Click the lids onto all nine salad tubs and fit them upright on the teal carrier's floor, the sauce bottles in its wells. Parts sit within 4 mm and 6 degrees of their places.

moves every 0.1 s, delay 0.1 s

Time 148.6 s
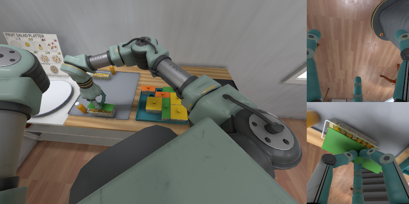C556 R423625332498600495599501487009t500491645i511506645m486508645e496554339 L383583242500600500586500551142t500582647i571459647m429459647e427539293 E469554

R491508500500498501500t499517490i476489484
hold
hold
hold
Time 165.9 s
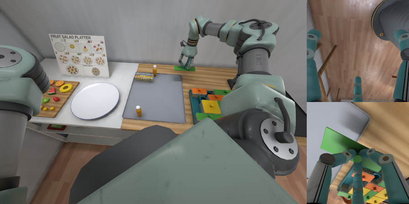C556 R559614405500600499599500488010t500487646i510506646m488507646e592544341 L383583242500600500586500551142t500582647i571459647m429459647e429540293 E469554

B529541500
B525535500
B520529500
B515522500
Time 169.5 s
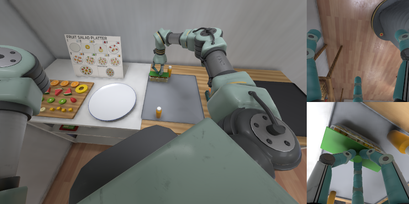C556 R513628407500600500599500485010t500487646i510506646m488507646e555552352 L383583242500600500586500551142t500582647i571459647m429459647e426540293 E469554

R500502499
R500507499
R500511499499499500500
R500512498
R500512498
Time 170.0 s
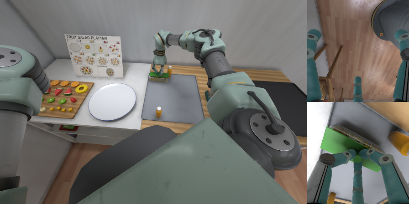C556 R514631407500600500599500485010t500487646i510506646m488507646e554554352 L383583242500600500586500551142t500582647i571459647m429459647e426540293 E469554

R500511498
R500510498
R500513498
R500514498
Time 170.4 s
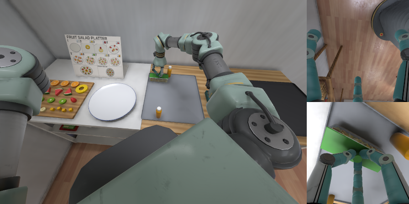C556 R513634408500600500599500485010t500487646i510506646m488507646e553556353 L383583242500600500586500551142t500582647i571459647m429459647e426540294 E469554

R500512498i475485481m526485481
R500506498
R501500498
R501495498
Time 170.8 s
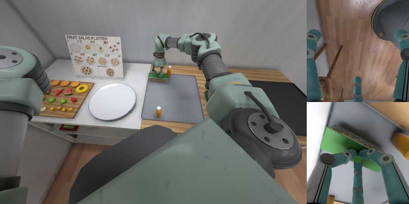C555 R513634409500600500599500485010t500488646i510506646m488507646e552557354 L383583242500600500586500551142t500582647i571459647m429459647e426540295 E469554

R501490498
R500486497
R500484497
R500487497
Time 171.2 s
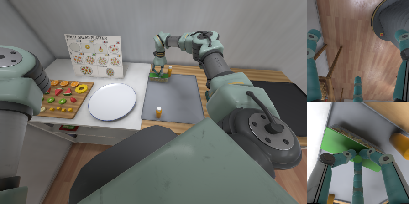C556 R514632407500600499599500485010t500487646i510506646m488507646e554555352 L383583242500600500586500551142t500582647i571459647m429459647e426540293 E469554

hold
R500496498
hold
hold
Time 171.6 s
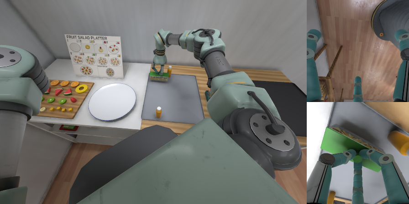C556 R514630407500600499599500485010t500487646i510506646m488507646e554553352 L383583242500600500586500551142t500582647i571459647m429459647e426540293 E469554

hold
R501485497500501500500
R503475495500502500500
R512469489501506500500
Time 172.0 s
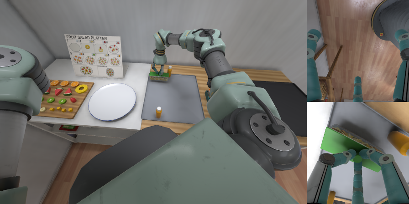C556 R514629407500600499599500485010t500487646i510506646m488507646e555553352 L383583242500600500586500551142t500582647i571459647m429459647e426540293 E469554

R522473482501511500500
R534479474500516500500
R541485469500520500500
R545489465499522500500
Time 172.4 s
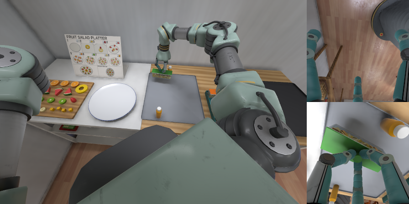C556 R522619401500600500596500471010t500487646i510506646m488507646e571546348 L383583242500600500586500551142t500582647i571459647m429459647e426540293 E469554

R545491464500522500500
R545491464499522500500
R544492465500522500500
R545493465499523499500
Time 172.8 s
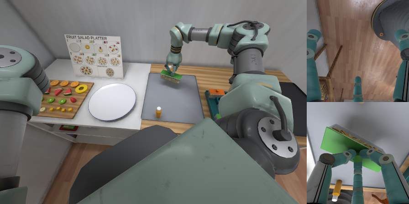C556 R535617391500600500587500450010t500487646i510506646m488507646e586545342 L383582242500600500586500551142t500582647i571459647m429459647e425540293 E469554

R545493465500523499500
R546493465499523500500
R545493465500522500500
R545494465500522500500
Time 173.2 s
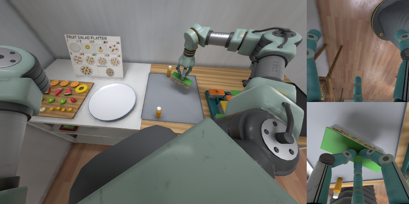C556 R553615377500600500567500425010t500487646i510506646m488507646e607548328 L383583242500600500586500551142t500582647i571459647m429459647e425540293 E469554

R545494464500522500500
R545494464499523500500
R545494465499523500500
R545494465500523499500
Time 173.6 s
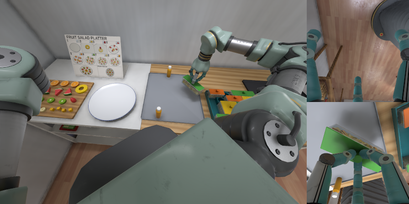C556 R569614365499600500544500410010t500487646i510506646m488507646e620554312 L383583242500600500586500551142t500582647i571459647m429459647e425540293 E469554

R546495465500522499500e525523455
R546494465500522499500
R545495465499522500500
R543495466500522500500
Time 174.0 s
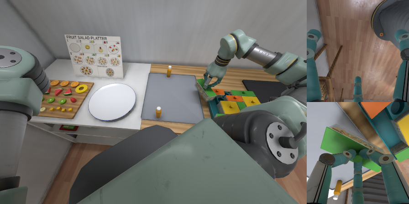C556 R583613355500600500521500402010t500487646i510506646m488507646e627561299 L382583242500600500586500551142t500582647i571459647m429459647e425540293 E469554

R541496468500521500500
R535502473500517500500e509511464
R527508478499513499500e506512471
R517514486499508499500
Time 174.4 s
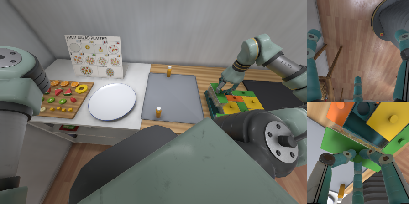C556 R599613343499600500494500400010t500487646i510506646m488507646e632567281 L382583242500600500586500551142t500582647i571459647m429459647e425540294 E469554

R509515492500505499500
R503511497
hold
hold
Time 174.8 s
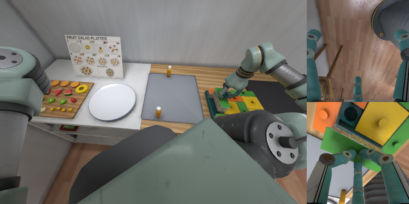C556 R602618340500600500488500401010t500487646i510506646m488507646e632569278 L382583242500600500586500551142t500582647i571459647m429459647e425540294 E469554

hold
R500503498
R500508499500499501500
R500512499
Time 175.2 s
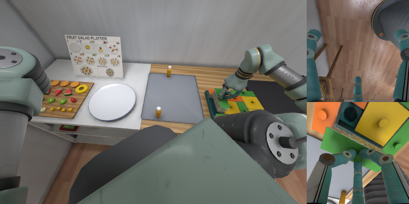C556 R602619340500600500488500401010t500487646i510506646m488507646e632570278 L382583242500600500586500551142t500582647i571459647m429459647e425540294 E469554

R500513499
R500513498
R500512498i475486482
R500507498
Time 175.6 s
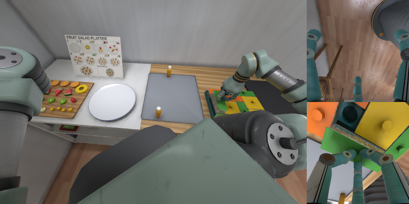C556 R602625340499600500489500401010t500487646i510506646m488507646e632572277 L382583242500600500586500551142t500582647i571459647m429459647e425540294 E469554

hold
hold
hold
R500504499
R500510499e498507502
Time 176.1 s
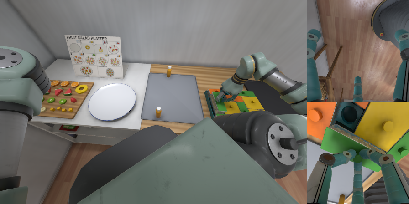C556 R602626340499600500489500401010t500488646i510506646m488507646e632572276 L382583242500600500586500551142t500582647i571459647m429459647e425540294 E469554

R500515499
R500515499
R500512499
R500509498
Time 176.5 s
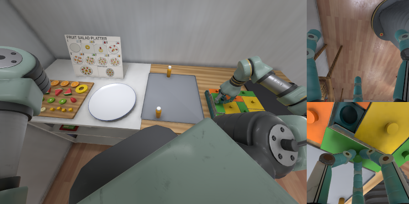C556 R602632340499600500489500401010t500488646i510506646m488507646e631575276 L382583242500600500586500551142t500582647i571459647m429459647e425540294 E469554

R499505498
hold
hold
hold
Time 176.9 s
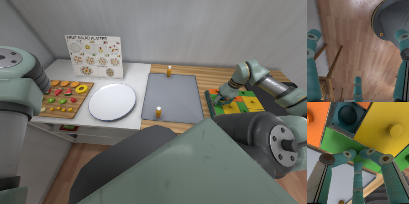C556 R602634340500600500489500401010t500487646i510506646m488507646e631575276 L382583242500600500586500551142t500582647i571459647m429459647e425540294 E469554

R499498499t500515491i480490487m520488487
R499497499t500505498i493496497m507496497
Rt500499500i501500500m499500500
R500497499t500498500i502501500m498501500
Rt500497499i502502499m498501499
R500495499t500497499i503502499m497502499
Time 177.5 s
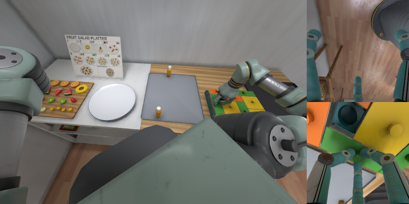C556 R602633340499600500489500401015t500485646i513507647m486508647e631575276 L382583242500600500586500551142t500582647i571459647m429459647e425540294 E469554

R499486498t500488500i512507500m489506500
R497476498t500488501m487508500
R488472500m492505501e500492510
R477473502m497501500e498493518
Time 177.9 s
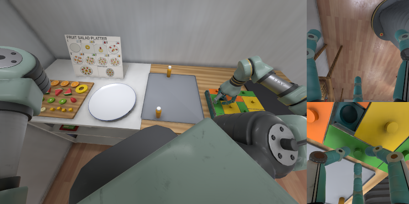C556 R602629340499600500489500401039t500473647i523513646m475514646e632573276 L382583242500600500586500551142t500582647i571459647m429459647e425540294 E469554

R460478503e495495528
R447483503m501499500e491492539
R438486501m501500500e488490545
R435488499e486481549
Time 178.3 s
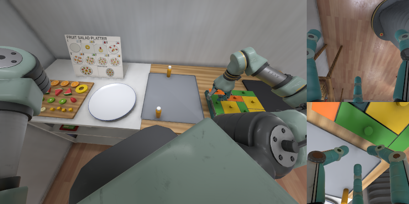C556 R585621342500600500489500401042t500471647i525514646m475514646e630570288 L382583242500600500586500551142t500582647i571459647m429459647e425540294 E469554

R435489496e483473551
R435490493e478465554
R435491490
R434492488
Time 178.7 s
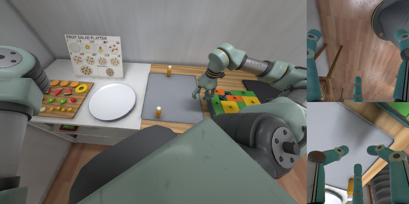C556 R565618341500600500489500401042t500471647i525514646m475515646e626563302 L382582242500600500586500551142t500582647i571459647m429459647e425540294 E469554

R434493485
R434494483
R435494481
R436495479
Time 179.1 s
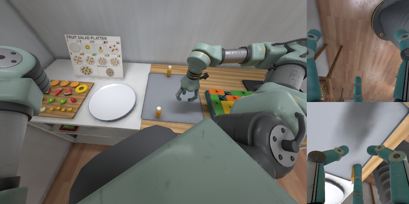C556 R542616337501600500489500401042t500471647i525514646m475515646e613549322 L383583242500600500586500551142t500582647i571459647m429459647e425540294 E469554

R436496477
R438498475
R444501476
R452505478
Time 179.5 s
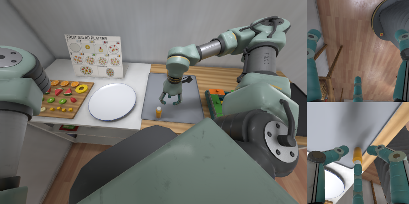C556 R521615330500600500489501401042t500471647i525514646m475515646e591541339 L383583242500600500586500551142t500582647i571459647m429459647e426540294 E469554

R467509484
R480511489
R491509494
hold
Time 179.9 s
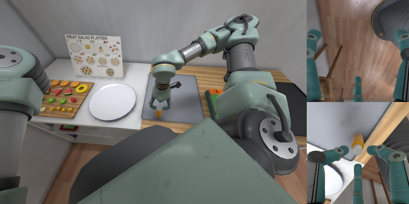C556 R510619325500600500489500401042t500471647i525514646m475515646e574541347 L383583242500600500586500551142t500582647i571459647m429459647e426540293 E469554

R499500499500500500500
hold
hold
hold
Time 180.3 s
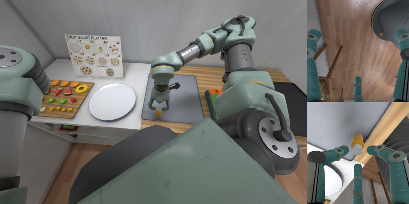C556 R509619325500600500489500401042t500471647i525514646m475515646e573542348 L383583242500600500586500551142t500582647i571459647m429459647e426540294 E469554

hold
R501499499
hold
hold
R500499499
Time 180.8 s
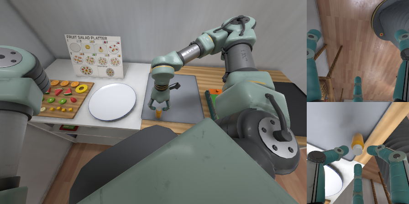C556 R509620325500600500489500401042t500471647i525514646m475515646e573542348 L383583242500600500586500551142t500582647i571459647m429459647e426540294 E469554

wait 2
R500506499t500505500i496498500m504498500
R500513499
R500516499t500505500i496498500m504498500
R500514499t500505500i496497500m504497500
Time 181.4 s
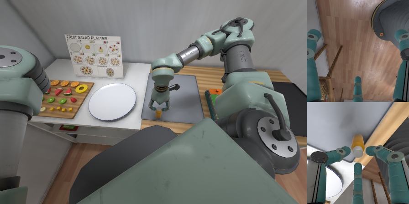C556 R509623325500600500489500401033t500476647i521513646m478513646e572545348 L383583242500600500586500551142t500582647i571459647m429459647e426540294 E469554

R500508499t500505500i496497500m504497500
R500503498t500505500i496497500m504497500
R500500498t500505500i496498500m504498500
Rt500505500i496498500m504498500
